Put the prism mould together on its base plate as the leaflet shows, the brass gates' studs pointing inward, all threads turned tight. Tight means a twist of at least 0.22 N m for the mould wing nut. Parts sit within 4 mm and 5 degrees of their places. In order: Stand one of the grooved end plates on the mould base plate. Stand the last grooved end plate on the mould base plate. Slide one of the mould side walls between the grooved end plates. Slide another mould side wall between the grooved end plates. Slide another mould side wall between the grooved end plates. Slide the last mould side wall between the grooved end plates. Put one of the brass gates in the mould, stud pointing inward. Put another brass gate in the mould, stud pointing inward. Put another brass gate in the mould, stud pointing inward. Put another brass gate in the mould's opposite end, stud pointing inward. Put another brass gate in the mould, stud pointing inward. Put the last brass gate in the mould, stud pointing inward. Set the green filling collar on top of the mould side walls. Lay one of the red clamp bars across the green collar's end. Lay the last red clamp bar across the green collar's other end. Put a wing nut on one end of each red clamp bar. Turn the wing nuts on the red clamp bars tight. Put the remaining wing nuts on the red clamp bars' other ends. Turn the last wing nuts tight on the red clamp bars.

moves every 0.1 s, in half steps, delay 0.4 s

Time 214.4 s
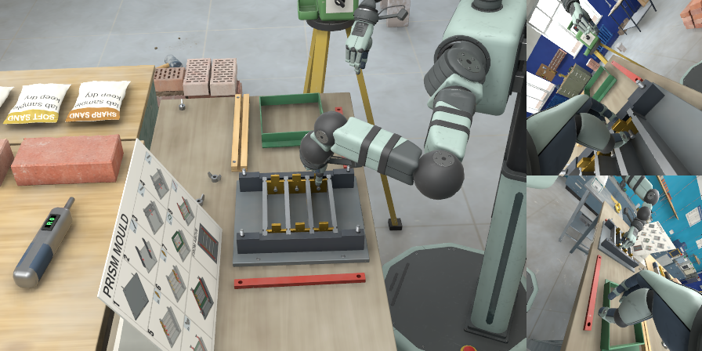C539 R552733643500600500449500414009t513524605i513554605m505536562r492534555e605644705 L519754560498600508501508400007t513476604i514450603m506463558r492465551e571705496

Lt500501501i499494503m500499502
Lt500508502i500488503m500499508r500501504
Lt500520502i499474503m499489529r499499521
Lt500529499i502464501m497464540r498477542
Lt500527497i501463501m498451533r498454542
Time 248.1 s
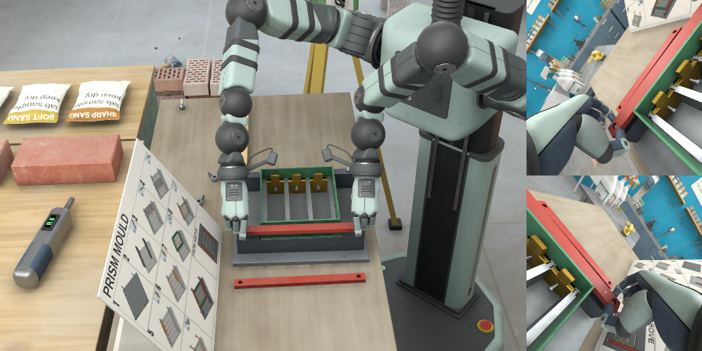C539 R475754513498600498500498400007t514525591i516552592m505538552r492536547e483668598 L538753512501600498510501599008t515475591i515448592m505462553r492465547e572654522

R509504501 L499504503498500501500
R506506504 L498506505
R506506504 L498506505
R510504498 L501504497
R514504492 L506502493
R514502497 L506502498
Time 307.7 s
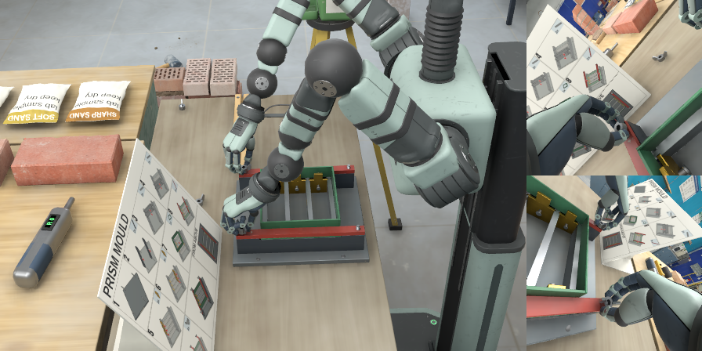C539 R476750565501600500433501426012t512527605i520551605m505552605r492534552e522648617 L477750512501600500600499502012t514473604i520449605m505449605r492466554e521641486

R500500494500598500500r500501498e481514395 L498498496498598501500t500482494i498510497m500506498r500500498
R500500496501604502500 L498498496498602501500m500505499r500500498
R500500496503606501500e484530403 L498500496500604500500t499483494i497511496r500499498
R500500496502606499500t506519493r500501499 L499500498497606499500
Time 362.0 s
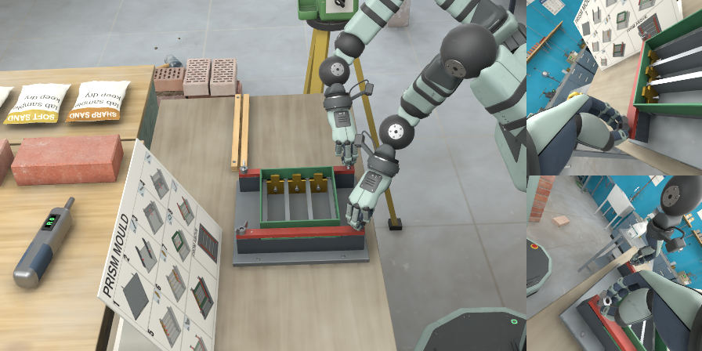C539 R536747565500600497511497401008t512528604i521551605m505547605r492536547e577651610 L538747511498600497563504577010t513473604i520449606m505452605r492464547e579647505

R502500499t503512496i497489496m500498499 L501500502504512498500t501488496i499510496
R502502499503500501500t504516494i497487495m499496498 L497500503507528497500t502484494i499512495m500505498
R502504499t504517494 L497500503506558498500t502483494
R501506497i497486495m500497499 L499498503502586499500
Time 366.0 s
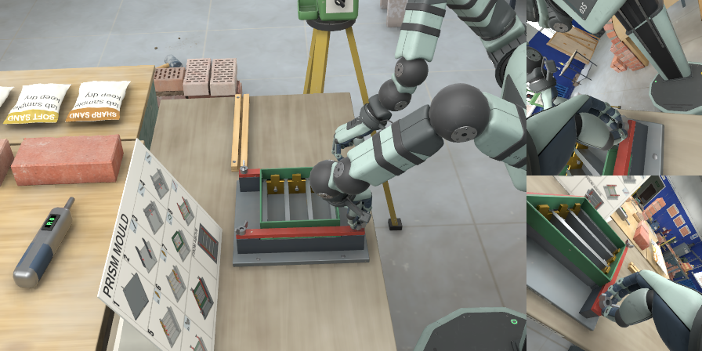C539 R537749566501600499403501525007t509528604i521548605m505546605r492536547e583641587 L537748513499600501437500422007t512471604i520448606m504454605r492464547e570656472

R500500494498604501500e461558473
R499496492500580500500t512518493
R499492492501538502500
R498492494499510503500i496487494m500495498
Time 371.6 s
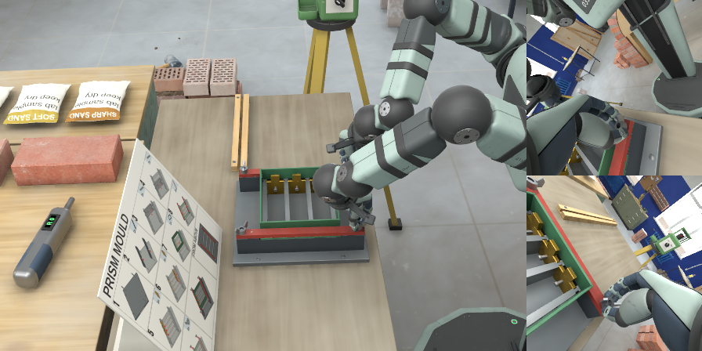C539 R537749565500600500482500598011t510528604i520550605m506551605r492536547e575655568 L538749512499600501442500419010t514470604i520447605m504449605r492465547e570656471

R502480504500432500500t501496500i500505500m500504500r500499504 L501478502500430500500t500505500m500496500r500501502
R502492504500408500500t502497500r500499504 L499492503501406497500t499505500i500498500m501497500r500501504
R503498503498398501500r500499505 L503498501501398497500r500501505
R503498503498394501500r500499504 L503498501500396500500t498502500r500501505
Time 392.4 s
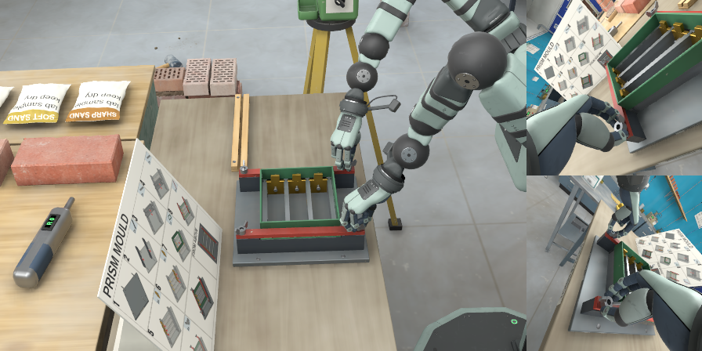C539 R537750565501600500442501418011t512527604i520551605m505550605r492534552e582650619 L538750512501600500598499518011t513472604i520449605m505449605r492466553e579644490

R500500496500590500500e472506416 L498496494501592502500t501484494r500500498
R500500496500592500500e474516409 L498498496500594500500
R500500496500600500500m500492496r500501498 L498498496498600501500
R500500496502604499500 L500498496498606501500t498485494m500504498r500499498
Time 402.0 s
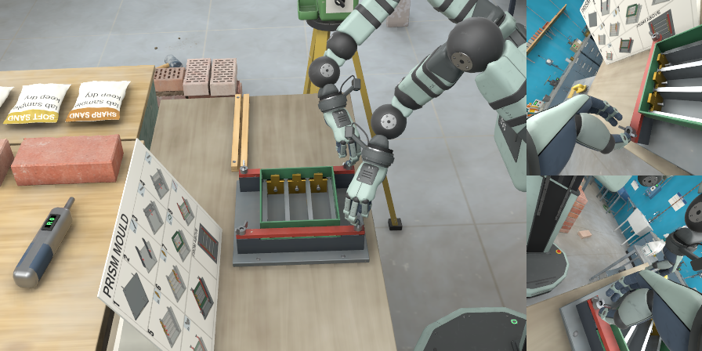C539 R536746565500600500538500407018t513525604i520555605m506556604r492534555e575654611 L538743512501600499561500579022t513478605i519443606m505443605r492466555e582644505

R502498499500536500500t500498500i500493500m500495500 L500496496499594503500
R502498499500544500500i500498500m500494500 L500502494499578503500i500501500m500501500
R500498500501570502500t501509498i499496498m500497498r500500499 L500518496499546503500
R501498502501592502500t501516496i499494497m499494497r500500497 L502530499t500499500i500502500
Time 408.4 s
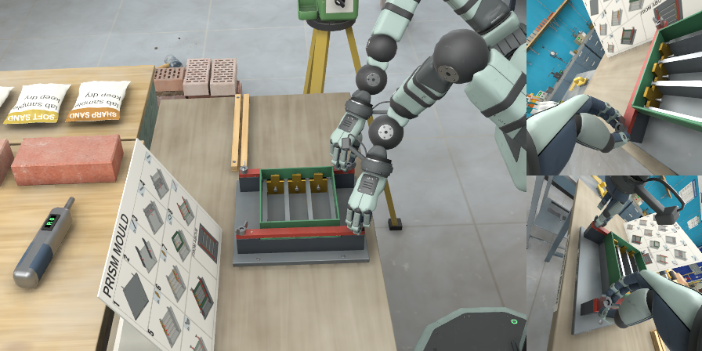C539 R537751565500600500429500429018t512524605i520555605m505552605r492533555e582648618 L538750512500600499551501586015t512477605i520449606m505448605r492466556e577650506

R502500499499550498500i500496500m500501499 L500498500501596502500t502480492i498513495m500509496r500500498e502492389
R502500499500568500500t501506499i500498500m500496499 L499498498499592503500t502478491i497514495r500500498e513490404
R502500499500572500500t502518495i499494498m499489496r500500498 L500496500499590503500t502474489i496516494m501507497r500500498e517492426
R503502501500570500500t503529489i498489495m499483493 L500496500499588503500t501471486i496518492m500507496r500500498e513498443
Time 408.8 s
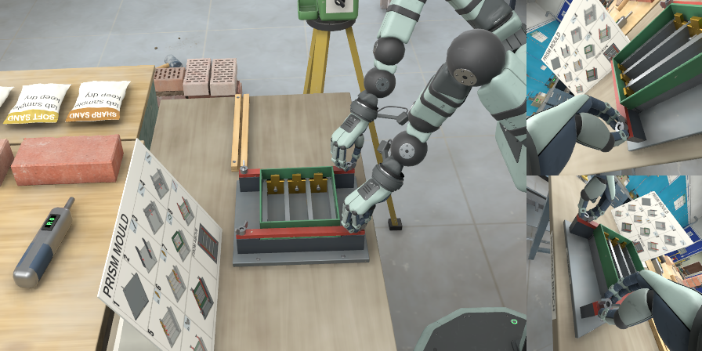C539 R537750565500600500418500442014t512523605i520550605m505549606r492534556e583646614 L538750511501600500592500538010t513473604i520450605m505451604r492466553e579644494

R503502503500568500500t505531486i497488494m498481490r500500497 L500498500499578503500r500500498
R503502503500564500500t507531486i498489495m497480490 L498498501498568501500t500474488i499522491m500505498r500500498
R503504503499564498500t508531486i498489495r500500498 L498498501498564501500t499472486i502524490m500505498r500499498
R504504505499562498500t510531486r500500498 L500500500498562501500t496472486m500503499
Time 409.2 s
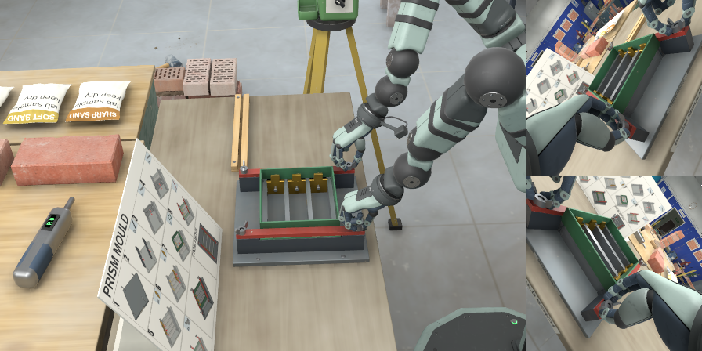C539 R537750564500600500402500482013t512524604i520547605m506550606r492534555e582642597 L538750511501600500596499471009t515473604i520449606m505455603r492466551e581642475

R505504507499564498500t512531485i499495498m498479489r500500498 L501500502498562501500t494473487m500505497r500499499
R505506507499562498500e485526467 L503500503497562499500i499524491r500499499
R507506506499564498500t513532485i499498500m498478489r500500498e474532483 L503500503497564499500
R509506505498564496500e473534487 L505502502497562499500t493474487r500499499
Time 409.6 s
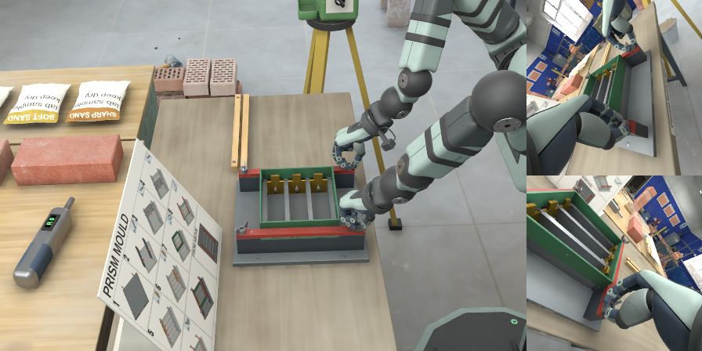C539 R536750564499600500406499534006t507526604i519539602m506550606r492534552e583642579 L538750511500600500564500423004t519470603i517447606m504460601r492466548e581645464

R508506503498564496500t515532485i499497499m497476488r500500498e467538494 L508502503499564498500
R510506503498564496500t516533484r500501498 L512502502497564499500
R510508503498564496500 L512504502497564499500
R510508503497564497500t519533484m496474486 L513504501497564499500t490473487m500501501
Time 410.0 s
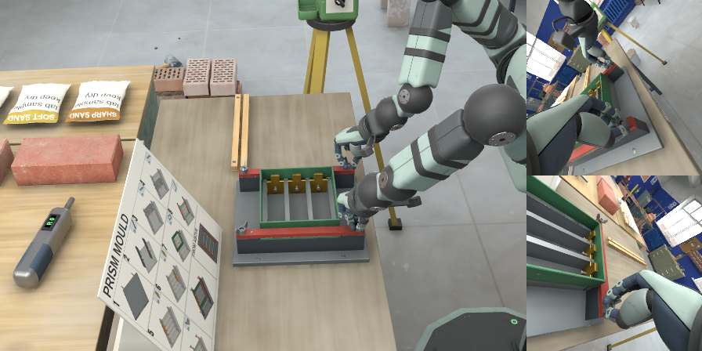C539 R536750564498600501430498571005t506527603i519539602m507551606r492534550e581646571 L537750512499600500524500403002t519469603i522446607m504464598r492465547e579649461

R512508502496564495500 L516504498497566497500
R511508500496560495500t521533483m495473485r499501499 L516504498497564497500
R511508500496540495500 L516506496497542497500t487472486m500502499
R512508497496512495500t523533483m495472484 L517504493497514497500
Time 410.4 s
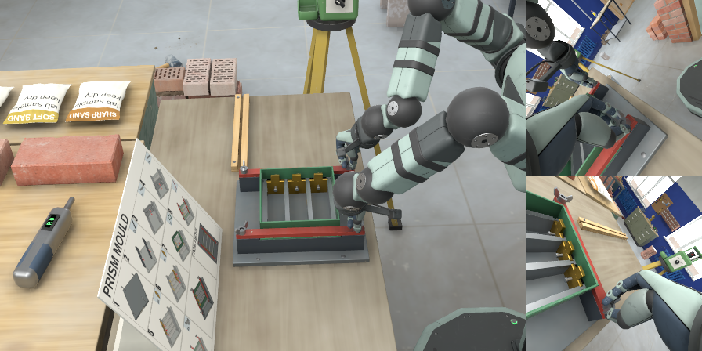C539 R535750565498600501462498592004t503528603i518537602m508551607r492535548e577652567 L536750512499600501486501401002t521469603i521446607m504464598r492464547e574652464

R512508497498472494500 L516504491498472496500
R510508498497440493500t516526489i499500500m495477488 L516504491499442498500t491477490i497520494
R510508498495440493500t506509498i500499500m498492497 L515504494499442498500t497492498i499507499
R511508500496456495500t497500499i500498499m501500500 L512504497498456496500t504501500i499500500m500499501
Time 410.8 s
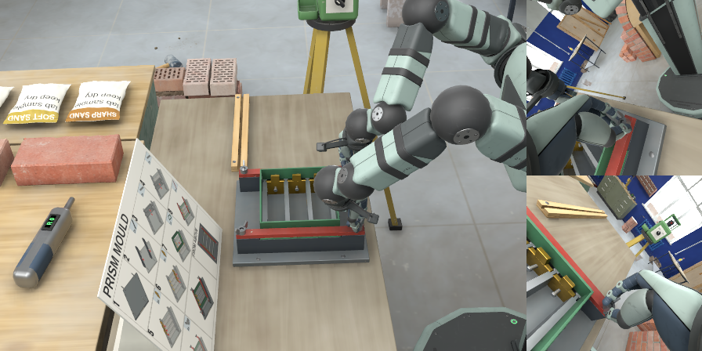C539 R535750565497600502498498600003t503528603i518537602m509551607r491536547e575657565 L536750513499600501451500413001t522469604i520446607m504466599r492464547e570655470

R511508500496466495500t496500499i500498499m501501500 L512504497498466496500i499500499
R509506501498470496500t495500499i499499498m501501500e497494519 L513502499498470496500t505501499i499500499m500500499
R508494499498470496500t497501499m501502500 L514492498498470496500t503501499i499500499m500499499
R508480499498470496500t499498499i499500498m502504500 L514478498498470496500t502502499i499498499m500498499
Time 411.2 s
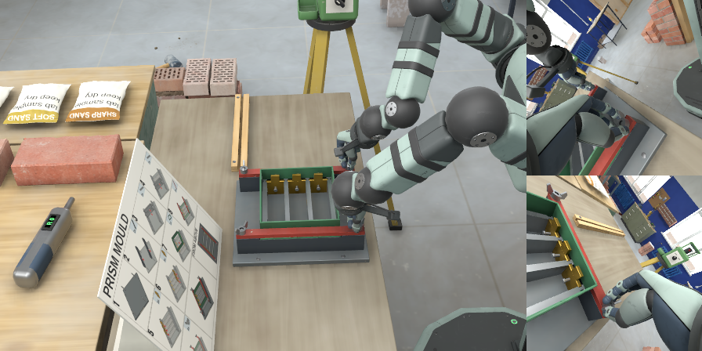C539 R536750565498600501463498593006t508527604i519540603m507552607r491536547e577653567 L537750512499600501485500401002t517469604i521445608m504465599r492464547e574652465

R509468501497470499500t503494500i500508500m500506499r500499502 L513464501501470497500t498506500i499497499m499490502r500501502
R508464503498472501500t506494501i501515502m498505499r500499504 L509462501500472500500t494507501i500497499m500485503r500502505
R503478501500482500500t507497502m497502499r501499504 L505476502500482500500t493504501i500500499m501484504r500502505
R498494501t506500501i500508502m498499499r501499505 Lt494502501i500502500m502491503r500501505
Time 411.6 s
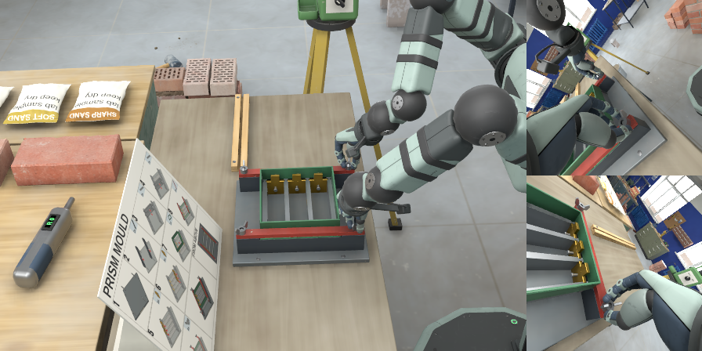C539 R536750564499600501446499584009t503526603i520542603m508554607r491536547e578650570 L536750512499600500504500400007t522472604i520443607m504462600r492464547e577650462

Rr500499504 Lt496500500r500500504
Rt502501500i500501501m499499500r500499504 L498500501i500502500r500500503
Rm499499500
Lt499500500m500499500r500500501
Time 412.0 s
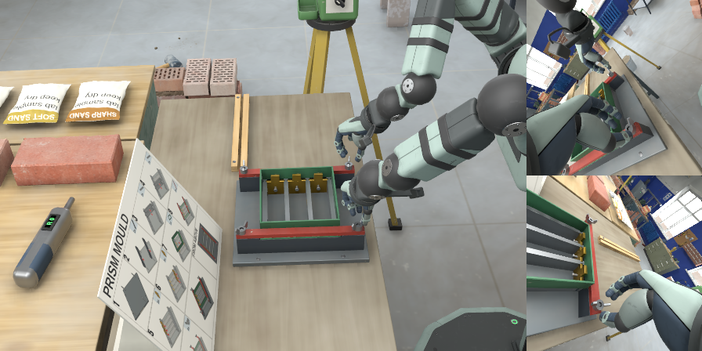C539 R537743564499600501431499572024t509520604i520555604m506559606r491535551e582644575 L539743512500600500522500403022t516478605i520441606m504445604r492466551e582645460

R505498502 L505498502
R504498505 L506498504
R504498505 L505496507
hold
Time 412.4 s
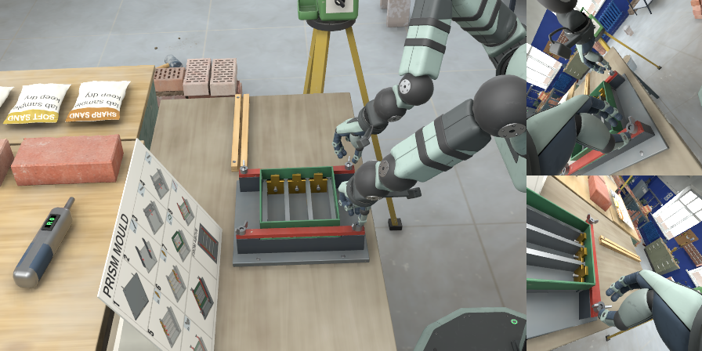C539 R537744564500600501431500572023t512521604i520556605m505557605r492533555e582644575 L538743512500600500522500403021t514477604i520443606m505444605r492466555e582645461

L503498503
hold
hold
R502478506 L502482499
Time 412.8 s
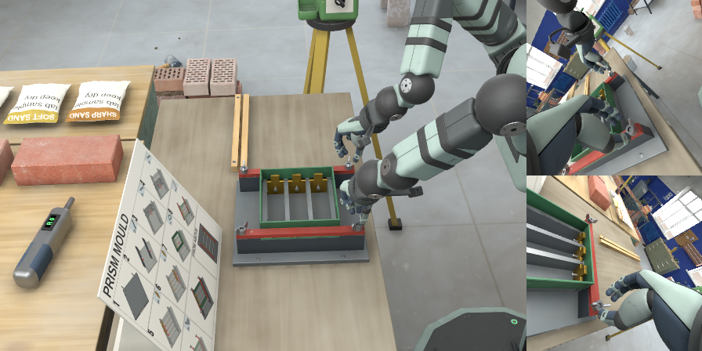C539 R537743565500600501431500572023t512522604i520556605m505557605r492533555e582644575 L538743512500600500522500403022t513478605i520443606m505443605r492466555e582645461

R502456514498496501500 L501464493500498500500
R501446539498484501500 L500452474500496500500
R500452563500474500500 L499450455498492501500
R498470579500468500500 L492466434498488501500
R496488586500466500500 L491486419499486498500
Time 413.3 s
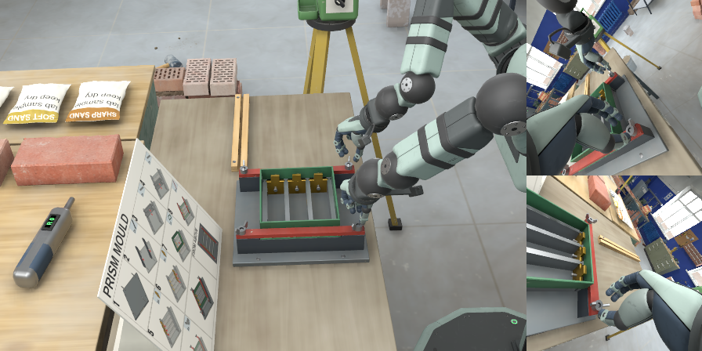C539 R537743565500600501431500572023t512522604i520556605m505557605r492533555e583643576 L539743512500600500522500403022t513478605i520443606m505443605r492466555e583644461

R494496587500464500500 L490498411499484498500
R494498585500464500500 L490500411500484500500
R497498588500466500500e534522626 L492500412500486500500
R499496587501466502500 L493498414498486501500
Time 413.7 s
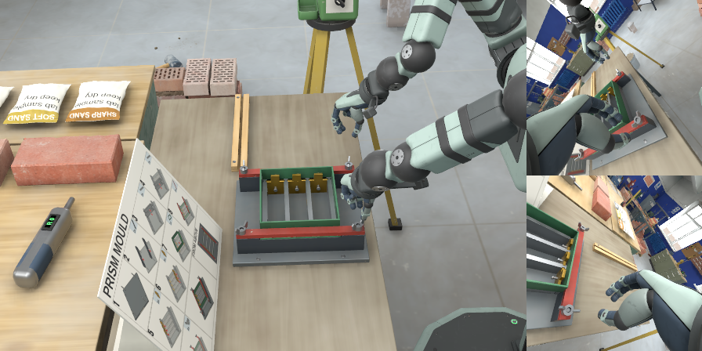C539 R537733576500600500420500560023t512522604i520556605m505557605r492533555e590635591 L538733503499600500528500404022t513478605i520443606m505443605r492466555e591640455

R498498585501466502500 L493498419498486501500
R498498581503468501500 L493498425498486501500
R500500563502474499500 L495500441500490500500
R498500544500480500500 L496500458500492500500
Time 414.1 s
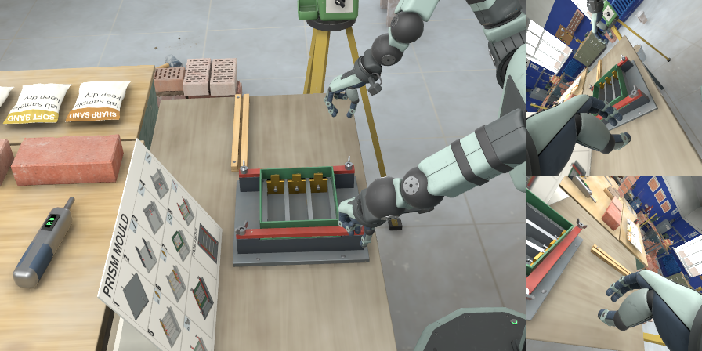C539 R536733592501600500408501540023t512522604i520556605m505557605r492533555e596637616 L535733486500600501537500407022t513478605i520443606m505443605r492466555e597642447

R501500523500488500500 L499500477
R501498508 L501500491
hold
hold
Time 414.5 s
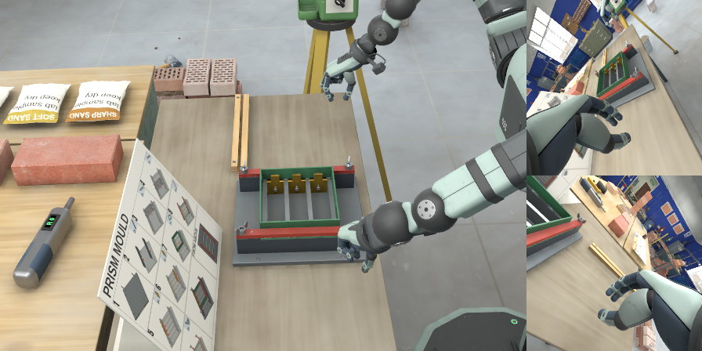C539 R535733610500600500401500515023t512522604i520556605m505557605r492533555e608645638 L533732469500600500547500412022t513478605i520443606m505443605r492466555e600644441

L503498501
hold
hold
R500498500 L500500500
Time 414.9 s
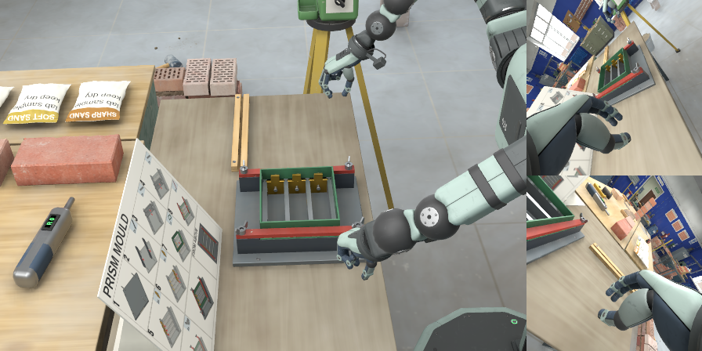C539 R535733613500600500401500510023t512522604i520556605m505557605r492533555e610647641 L533733466500600500549500413022t513478605i520443606m505443605r492466555e600645440

hold
hold
R502500499
hold
hold
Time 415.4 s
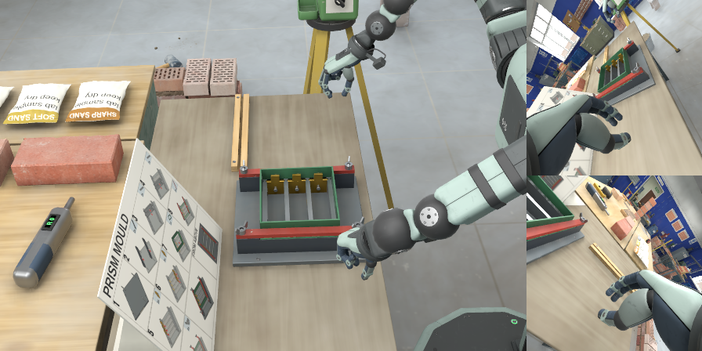C539 R535733613500600500401500510023t512522604i520556605m505557605r492533555e610647641 L532733466500600500549500413022t513478605i520443606m505443605r492466555e600645441

hold
hold
hold
hold
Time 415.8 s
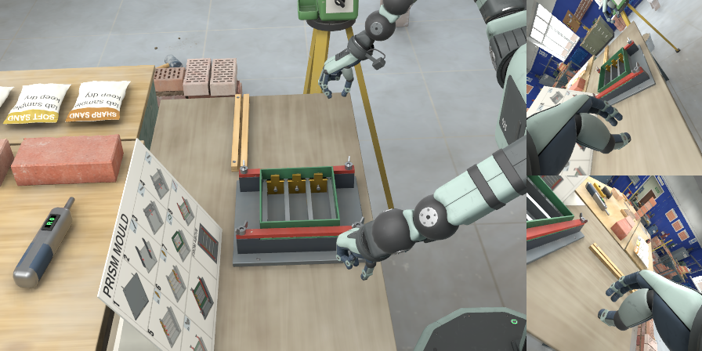C539 R534733613500600500401500510023t512522604i520556605m505557605r492533555e610647641 L532733466500600500549500413022t513478605i520443606m505443605r492466555e600645441

hold
hold
hold
hold
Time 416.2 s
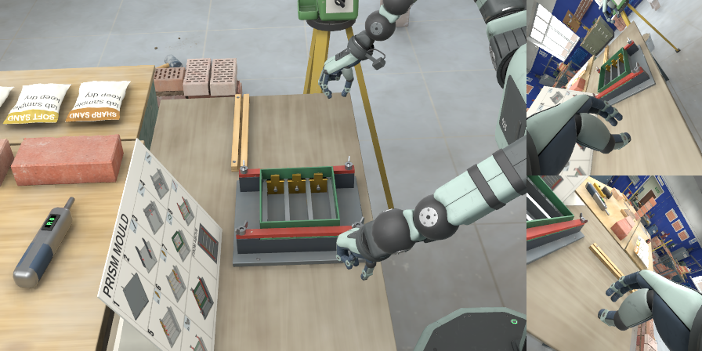C539 R534733613500600500401500510023t512522604i520556605m505557605r492533555e610647641 L532733466500600500549500413022t513478605i520443606m505443605r492466555e600645441

done
